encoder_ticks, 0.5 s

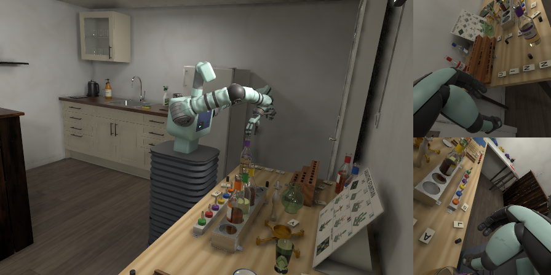R joints 124 16 -95 76 -112 146 -52, 393 22 1097, 0 0 -100, -34 -94 0, 44, tips 13 11 104, 18 68 105, 3 68 105. L joints -10 94 33 95 152 -97 -15, 384 467 1128, 0 0 -100, -63 77 0, 44, tips 13 -11 104, 18 -68 106, 4 -67 106. Torso joints 267. Base. Camera 774 -1448 1448, -40 88 -25, 90 43 6
3454,2236,965,2910,773,3714,1457,44,13,11,104,18,68,105,3,68,105,1940,3123,2421,3124,3773,947,1879,44,13,-11,104,18,-68,106,4,-67,106,267,0,0,2048

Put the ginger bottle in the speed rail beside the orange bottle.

3412,2187,1020,2831,860,3720,1707,45,13,11,104,17,69,105,4,67,105,1940,3123,2419,3124,3773,949,1879,44,13,-11,104,18,-68,106,4,-67,106,268,0,0,2048
